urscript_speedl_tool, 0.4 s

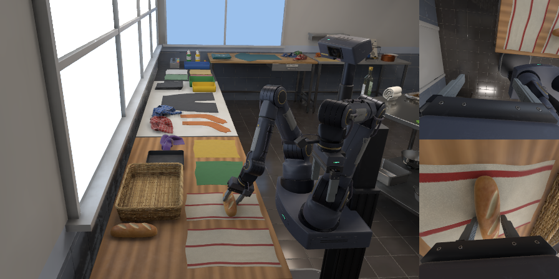R 116 874 1353, -40 89 22, -92 -38 -11, 52. L 340 511 875, 0 100 0, -7 0 100, 110. Base. Camera 905, 1 39 92, 100 -2 0

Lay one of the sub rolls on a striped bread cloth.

speedl(in_tool([0.000, 0.000, 0.000, 0.00, 0.00, 0.00]), a=5) # right
rq_move(99) # right
speedl(in_tool([0.000, 0.000, 0.000, 0.00, 0.00, 0.00]), a=5) # left
rq_move(0) # left
set_base([0.000, 0.000, 0.000])
